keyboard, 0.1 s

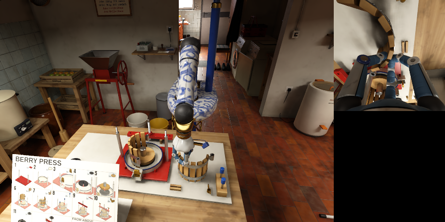R 53 621 589, 0 100 -1, -73 0 -68, 3, tips 0 -12 146, 4 7 142, -2 7 143. Base. Camera 1545, -2 52 86, 100 3 0

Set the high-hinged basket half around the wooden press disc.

> d2 r11 w5 q1 z34 thumb 0 1 -1 index 1 -1 1
